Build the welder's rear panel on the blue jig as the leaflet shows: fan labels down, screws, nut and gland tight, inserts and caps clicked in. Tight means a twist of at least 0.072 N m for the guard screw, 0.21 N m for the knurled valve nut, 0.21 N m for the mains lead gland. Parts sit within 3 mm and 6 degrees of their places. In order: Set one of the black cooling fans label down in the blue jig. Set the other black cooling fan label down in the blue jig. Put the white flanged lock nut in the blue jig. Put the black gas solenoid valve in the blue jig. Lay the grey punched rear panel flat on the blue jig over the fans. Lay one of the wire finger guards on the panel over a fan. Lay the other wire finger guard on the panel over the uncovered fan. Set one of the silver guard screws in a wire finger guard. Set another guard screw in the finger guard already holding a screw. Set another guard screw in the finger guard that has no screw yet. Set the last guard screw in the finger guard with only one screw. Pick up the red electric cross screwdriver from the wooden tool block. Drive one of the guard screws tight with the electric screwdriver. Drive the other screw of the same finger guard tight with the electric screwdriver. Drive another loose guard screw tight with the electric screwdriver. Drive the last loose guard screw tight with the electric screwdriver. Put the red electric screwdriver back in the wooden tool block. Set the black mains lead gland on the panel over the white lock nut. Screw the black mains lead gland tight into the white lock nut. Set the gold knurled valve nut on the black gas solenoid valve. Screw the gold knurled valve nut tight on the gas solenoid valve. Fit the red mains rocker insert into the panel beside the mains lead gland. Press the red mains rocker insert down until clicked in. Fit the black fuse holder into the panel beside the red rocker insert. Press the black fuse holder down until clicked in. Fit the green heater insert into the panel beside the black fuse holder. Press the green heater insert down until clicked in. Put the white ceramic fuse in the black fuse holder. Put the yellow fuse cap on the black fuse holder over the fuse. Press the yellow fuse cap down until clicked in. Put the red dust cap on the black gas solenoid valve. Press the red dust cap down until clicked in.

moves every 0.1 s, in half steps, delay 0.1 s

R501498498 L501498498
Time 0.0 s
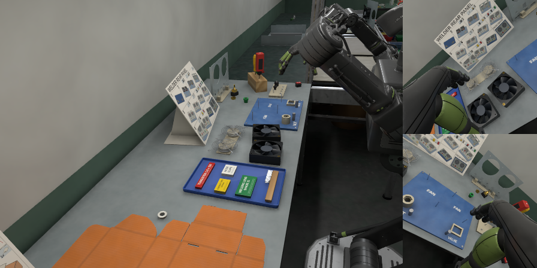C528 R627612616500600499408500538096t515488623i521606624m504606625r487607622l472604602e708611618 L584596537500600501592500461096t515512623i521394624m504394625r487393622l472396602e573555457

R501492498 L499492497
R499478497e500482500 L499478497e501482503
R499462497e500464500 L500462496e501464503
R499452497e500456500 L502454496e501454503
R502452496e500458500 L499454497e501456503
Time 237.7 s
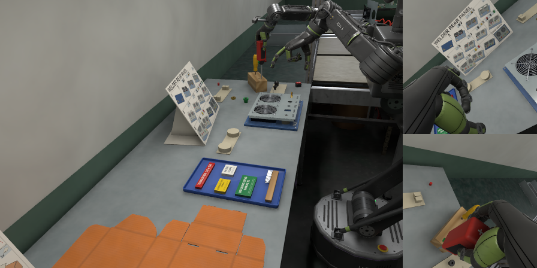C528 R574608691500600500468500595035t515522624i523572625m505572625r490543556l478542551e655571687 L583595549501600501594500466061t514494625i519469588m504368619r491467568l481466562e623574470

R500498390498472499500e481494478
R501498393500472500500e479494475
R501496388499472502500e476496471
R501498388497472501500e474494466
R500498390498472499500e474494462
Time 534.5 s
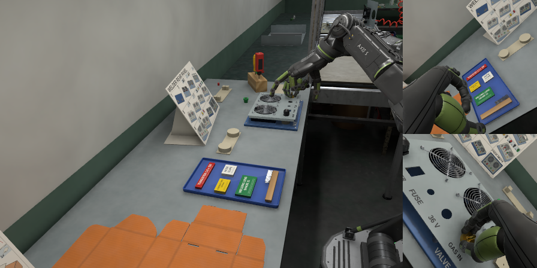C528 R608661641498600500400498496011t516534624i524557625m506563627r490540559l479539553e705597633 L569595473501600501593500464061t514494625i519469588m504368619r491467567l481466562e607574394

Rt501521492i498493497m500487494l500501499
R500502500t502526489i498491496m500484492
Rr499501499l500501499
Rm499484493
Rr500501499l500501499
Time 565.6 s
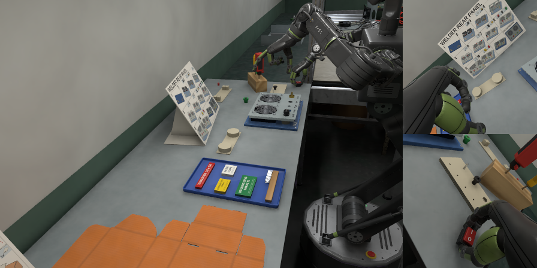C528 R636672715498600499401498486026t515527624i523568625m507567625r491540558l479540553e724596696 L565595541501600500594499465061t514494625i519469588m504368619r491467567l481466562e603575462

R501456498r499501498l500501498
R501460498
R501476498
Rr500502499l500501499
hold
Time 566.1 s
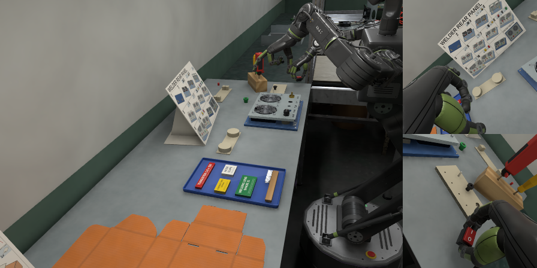C528 R636663715498600499401498486026t515527624i523568625m507567625r490541556l478541551e727596694 L565595541501600501594500465061t514494625i519469588m504368619r491467567l481466562e603575462

hold
R501478498
R498458495
R490436484503502499500
R477426468501504498500
R460440442501508498500
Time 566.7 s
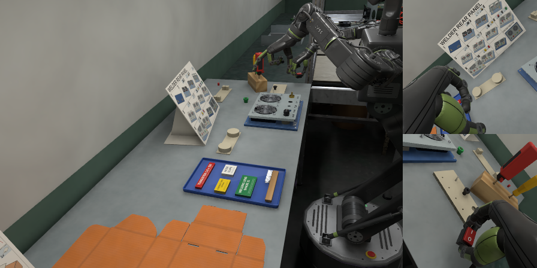C528 R635656714498600500401498487026t515527624i523568625m507567625r490543556l478542551e728596694 L565595541501600500594499465061t514494625i519469588m504368619r491467567l481466562e603575462

R447466423501510498500
R439484413500512500500
R438490410500512500500
R440494409498512499500
R441494412499514502500
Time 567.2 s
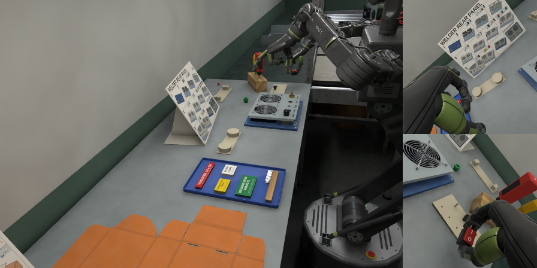C528 R621647694499600501400499496026t515527624i523568625m507567625r490543556l478542551e720595697 L565595541501600500594499465061t514494625i519469588m504368619r491467567l481466562e603575462

R442494410499514502500
R446492407499512502500e410490518 Le501500498
R452494403500512500500
R457494401500514500500
R467498399498514499500
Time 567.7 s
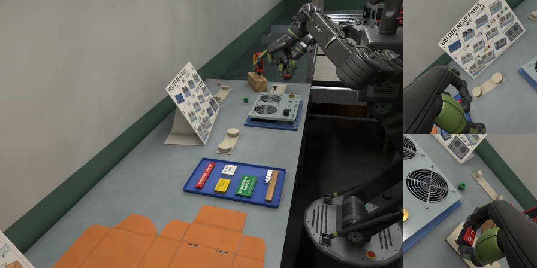C528 R605646670499600501400499507026t515527624i523568625m507567625r490543556l478542551e698593702 L565595541501600500594500465061t514494625i519469588m504368619r491467567l481466562e603575462

R472496397497512501500
R479496396499512502500
R483496393500512500500e378492473
R485498394500510500500e374488458
R486498395500510500500
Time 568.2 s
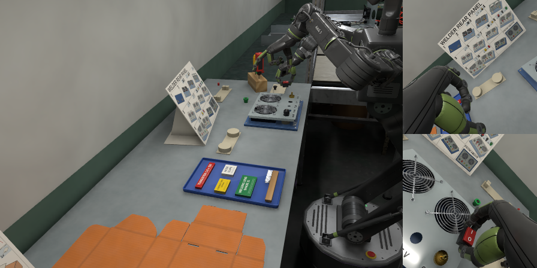C528 R597646643499600500402499519026t515527624i523568625m507567625r490543556l478542551e668592699 L565595541501600500594499465061t514494625i519469588m504368619r491467567l481466562e603575462

R486498395498512499500
R486498397498512499500
R486498397500510500500e392498413
R488504400500510500500e405500410
R492522417500508500500e427514418
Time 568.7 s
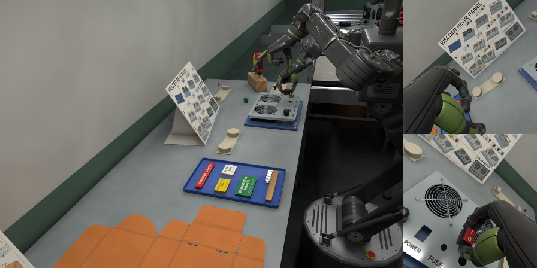C528 R592645614499600500404499529026t515527624i523568625m507567625r490543556l478542551e636592681 L564595541501600501594499465061t514494625i519469588m504368619r491467567l481466562e603575462

R494540440500506500500
R499546469500504500500
R501534489
R503520499
hold
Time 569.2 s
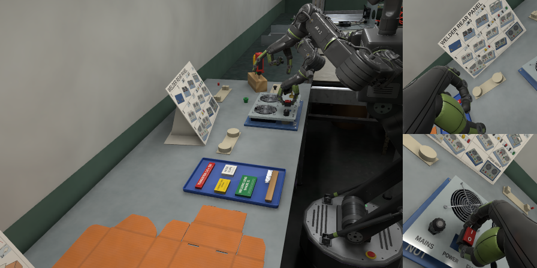C528 R590655600499600501406499534026t515527624i523568625m507567625r490543556l478542551e625597667 L564595541501600501594499465061t514494625i519469588m504368619r491467567l481466562e603574462

hold
R502498501
hold
hold
R505498504
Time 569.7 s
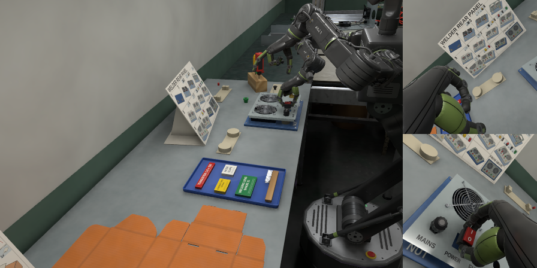C528 R590656600499600501406499534026t515527624i523568625m507567625r490543556l478542551e625598666 L564595541501600501594499465061t514494625i519469588m504368619r491467567l481466562e603574462

R505498504
R505498504
hold
hold
R503502497506500505500
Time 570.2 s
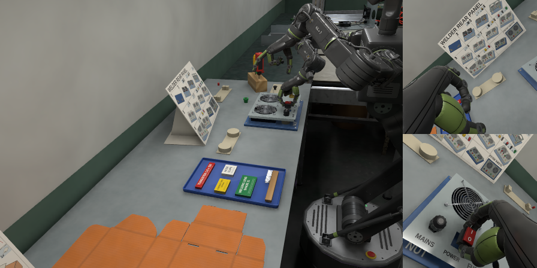C528 R591656601499600501406499533026t515527624i523568625m507567625r490543556l478542551e625598667 L564595541501600501594499465061t514494625i519469588m504368619r491467567l481466562e603574462

R507506494515502511500
R508510493518502513500
R507510494516500509500
R505508498508500506500
R504506500
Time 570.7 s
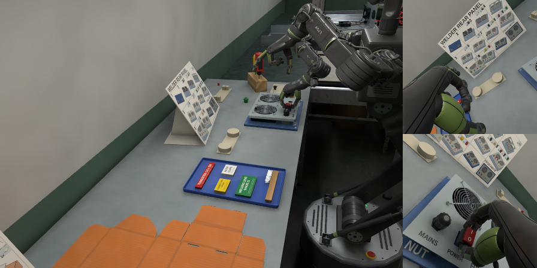C528 R591658600492599513406488533025t515527624i523568625m507567625r490543556l478542551e621599660 L564595541501600501594499465061t514494625i519469588m504368619r491467567l481466562e603574462

R503504499
hold
R503498497
R504498495
R503500497498500499500
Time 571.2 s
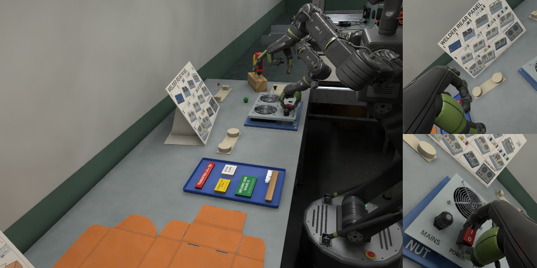C528 R591659599491599513407487533025t515527624i523568625m507567625r490543556l478542551e620600659 L564595541501600501594499465061t514494625i519469588m504368619r491467567l481466562e603574462

R504500502495500496500
R502500505492500494500e508494517
R499500506489500495500
R500500504491500496500
R501500503492500494500
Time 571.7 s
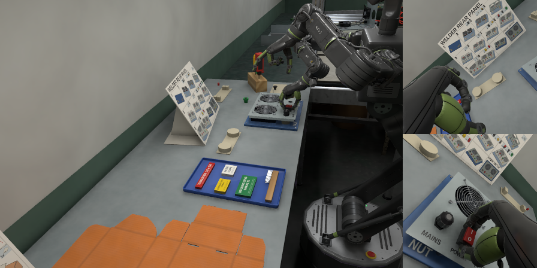C528 R591660599495600507406493534025t515527624i523568625m507567625r490543556l478542551e622600662 L564595541501600501594499465061t514494625i519469588m504368619r491467567l481466562e603574462

R500500504492500494500
R500500504492500494500
R501500503495500498500
hold
hold
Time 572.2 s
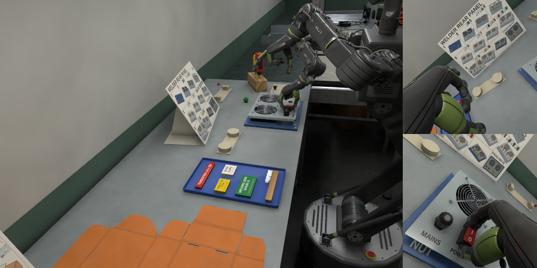C528 R591660600499600501406499534025t515527624i523568625m507567625r490543556l478542551e624600665 L564595541501600501594500465061t514494625i519469588m504368619r491467567l481466562e603574462

R503504503
R503506503
hold
hold
Rt500510498i500496499m499494498
Rt500503500i500499500m500498500
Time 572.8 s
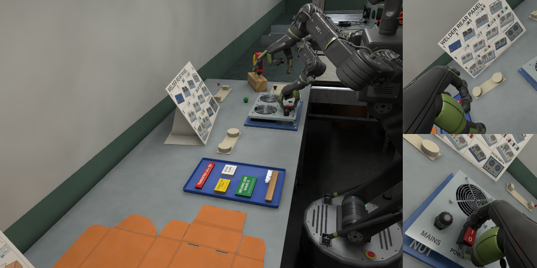C528 R591660600498600501406498534025t515527624i523567625m507567625r490543556l478542551e624601666 L564595541501600501594500465061t514494625i519469588m504368619r491467567l481466562e603574462

Rt500499500i500501500m500501500
Rt500497500i500503500m500503500
Rt500496500i500505500m500505500
R502500501
Rt500497500i500502500m500504500r500499503l501499503
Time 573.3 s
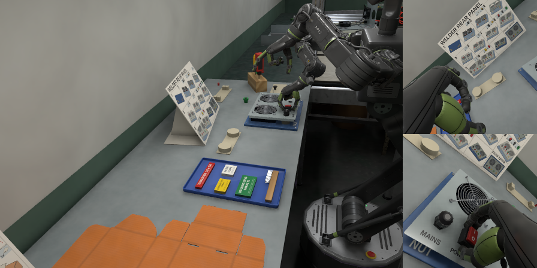C528 R591661600499600501406499534033t515523624i523571625m506571625r490543556l478542550e624601666 L564595541501600501594499465061t514494625i519469588m504368619r491467567l481466562e603574462

Rr500498505l501499504
Rr500499505l501498505
Ri500501500r500499505l501498505
Rt500499500r500499505
R504492502l501499503
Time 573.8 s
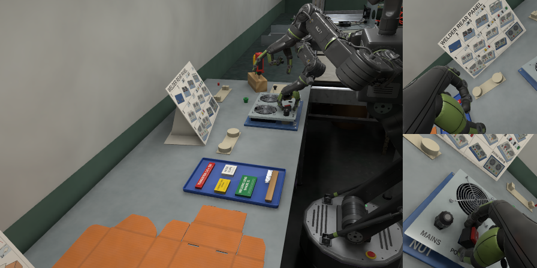C528 R591661600499600501406499534037t515521624i523573625m506574625r490541562l478539557e624601666 L564595541501600501594499465061t514494625i519469588m504368619r491467567l481466562e603574462

R504486502
R501482503r500500501
R501482503
R502488501
hold
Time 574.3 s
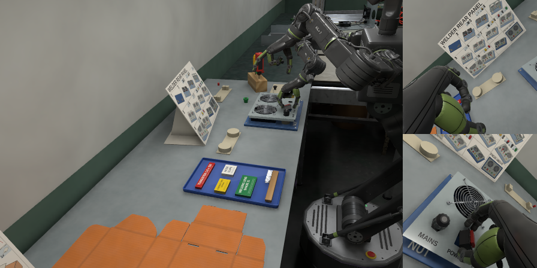C528 R591658600499600501406498534038t515520624i523573625m506574625r491540565l479539559e624600666 L564595541501600501594499465061t514494625i519469588m504368619r491467567l481466562e603574462

hold
hold
hold
hold
hold
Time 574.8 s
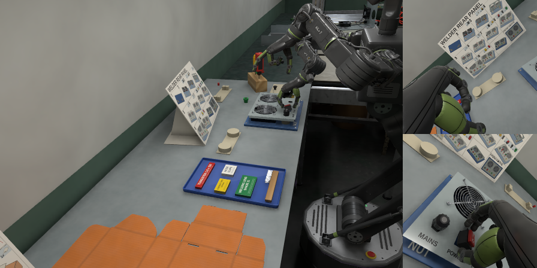C528 R591658600499600501406498534038t515520624i523573625m506574625r491540565l479539559e624599666 L564595541501600501594499465061t514494625i519469588m504368619r491467567l481466562e603574462

R500498504493500497500t500498500i500502500m500502500
R499500506484500493500l500500501
R499500511476500489500
R499500513472500489500
R499500513472500489500
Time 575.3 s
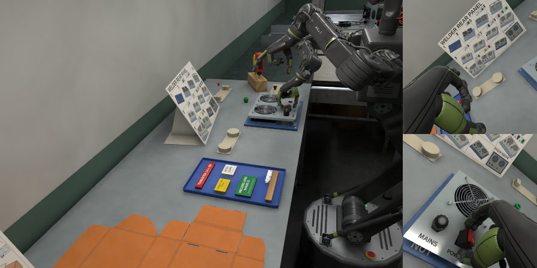C528 R591658601505599488406509534042t514519624i524575625m506576625r491540566l479539560e628601671 L564595541501600501594499465061t514494625i519469588m504368619r491467567l481466562e603574462

R500502509476500491500
R501500507480500491500
R502500505482500492500e523506522
R502498505
hold
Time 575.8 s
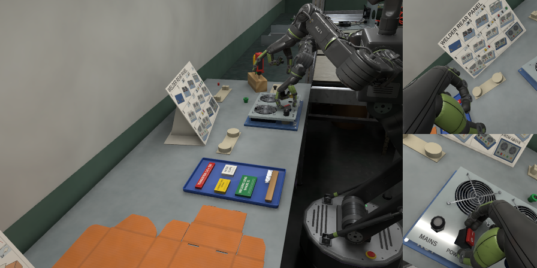C528 R590659602513594469408523531042t514519624i524575625m506576625r491540566l479539560e636604680 L564595541501600501594500465061t514494625i519469588m504368619r491467567l481466562e603575462

hold
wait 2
R502500501499498502500
R501502503500494504500
R501504503502492505500
R501504503503492503500
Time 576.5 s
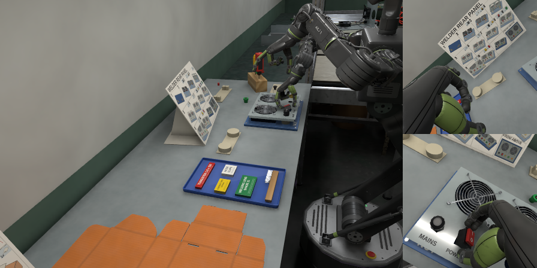C528 R590659602512594469407522529042t514519624i524575625m506576625r491540566l479539560e638605681 L564595541501600501594499465061t514494625i519469588m504368619r491467567l481466562e603574462

hold
hold
hold
hold
Rt501505500i500496500m500496500
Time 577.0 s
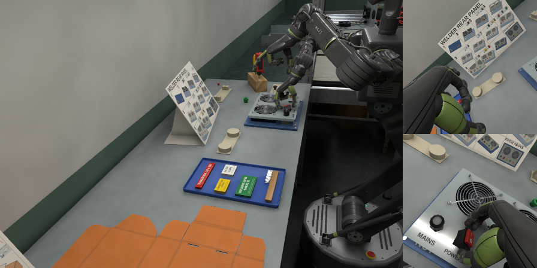C528 R590659603511595470405520526042t514519624i524575625m507576625r491540566l479539560e638605681 L564595541501600501594499465061t514494625i519469588m504368619r491467567l481466562e603574462

hold
Rt500505500m500496500
Rt500504500i500496500m500496500
Rt500503500m500496500
Rt500504500i500496500m500496500
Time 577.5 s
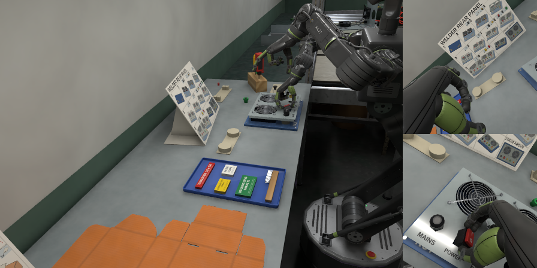C528 R590660603512595470405520526032t515524624i524571625m507571625r491540566l479539560e638605681 L564595541501600501594499465061t514494625i519469588m504368619r491467567l481466562e603574462

Rt500504500i500496500m500496500
Rt500501500i500501500m499500500
Rt500506498i500498499m500498499r499500499l500500499
Rt501512497i499495499m500495498r500500497l501500497
Rt501514496i499493499m500493498r500500497
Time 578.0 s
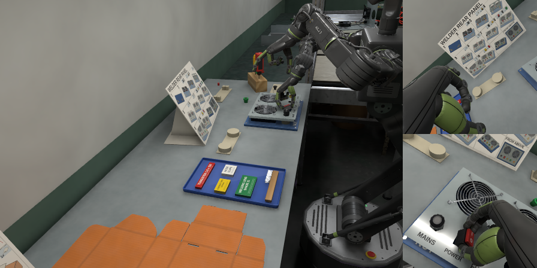C528 R590660603512595470406520526026t515527624i524569625m506568625r490540565l479539560e638605681 L564595541501600501594499465061t514494625i519469588m504368619r491467567l481466562e603574462

Ri499493499r500500497l501500497
Rr500500497l501500497
Rt501513497
Rr500500497l500500498
Rl500500498
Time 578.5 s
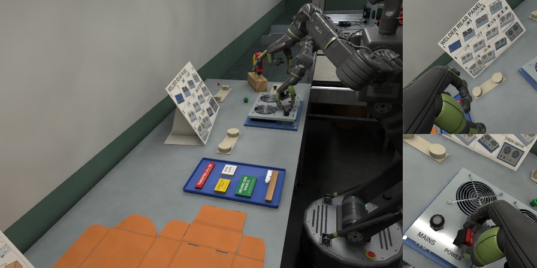C528 R590660603512595470406520526026t515527624i524569626m506568625r490540561l480539555e638605681 L564595541501600501594499465061t514494625i519469588m504368619r491467567l481466562e603574462

R502490501r500501497l500500498
R502484501
R503482499505500502500
R503484497514500504500r499501499l500501499
R504490495523502506500
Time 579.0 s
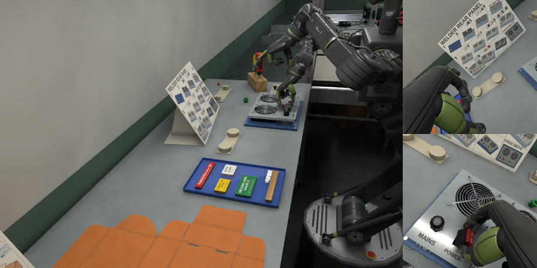C528 R590657603511595472405519526027t515526624i524569626m506568625r491541557l479539553e637603681 L564595541501600501594499465061t514494625i519469588m504368619r491467567l481466562e603574462

R505496494529504509500
R504500491533502509500r500501499l500501499e452478445
R504500491535502510500e451478438
R504500491535504510500e453480435
R506502492535504510500
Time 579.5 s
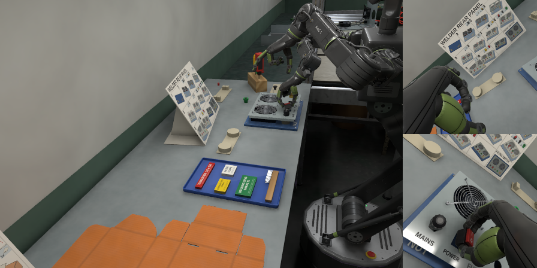C528 R590656601504600498405505531027t515526624i524569626m506568625r490542556l478541551e626598669 L564595541501600501594500465061t514494625i519469588m504368619r491467567l481466562e603574462

R505500494535504510500
R505502494535504510500
R503502493533502509500e469482429
R504502491533502509500e472484426
R503500493527504508500e482500439
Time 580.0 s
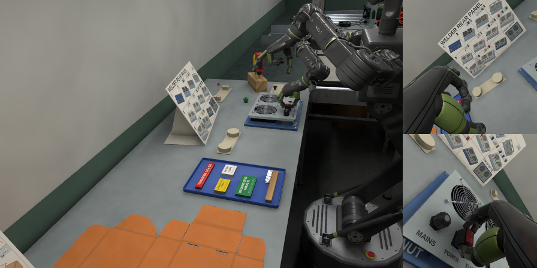C528 R591657600496595530407486533027t515526624i524569626m506568625r490542556l478541551e617595651 L564595541501600501594499465061t514494625i519469588m504368619r491467567l481466562e603574462

R504500495522502506500
R504500500514500504500
hold
hold
hold
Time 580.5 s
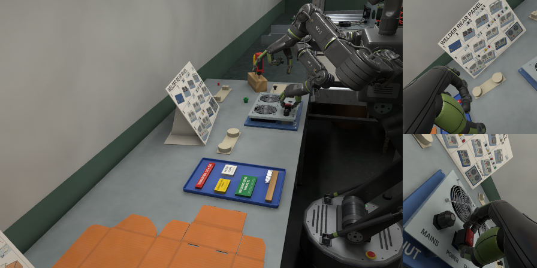C528 R591657599493589545408476531027t515526624i524569626m506568625r490542556l478541551e614595641 L564595541501600501594499465061t514494625i519469588m504368619r491467567l481466562e603574462

hold
hold
hold
R503500499
hold
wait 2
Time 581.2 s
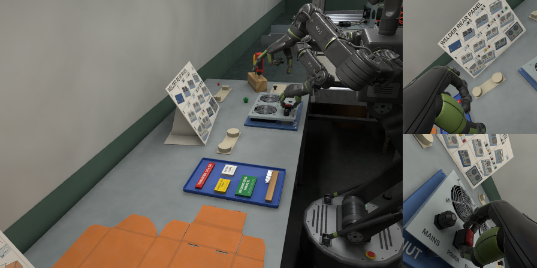C528 R591658599493589545408477531027t515526624i524569626m506568625r490542556l478541551e614595641 L564595541501600501594499465061t514494625i519469588m504368619r491467567l481466562e603574462

R504500502502502501500t503515496r500501500l500501500e497494492
R504500502502504501500e498490486
R503500499502504501500e497496488
R503500499502502501500e498498490
R502502501
hold
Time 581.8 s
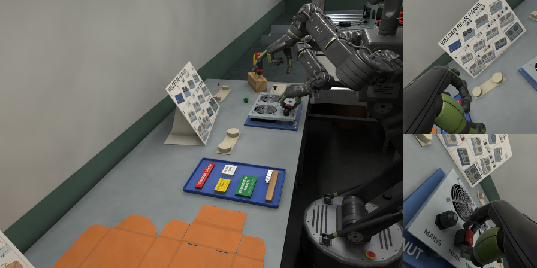C528 R591658599493588547409476533027t516526624i524569626m506567625r490543556l478542551e613594638 L564595541501600501594500465061t514494625i519469588m504368619r491467567l481466562e603574462

hold
Rt500515496
hold
R504498502
R504500502500498500500
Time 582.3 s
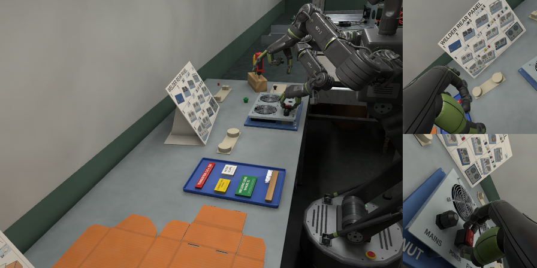C528 R591658599493588547409475533027t516526624i524569626m506567625r490543556l478542551e613594638 L564595541501600501594499465061t514494625i519469588m504368619r491467567l481466562e603574462

hold
R501502503
R501502503
R504502502
hold
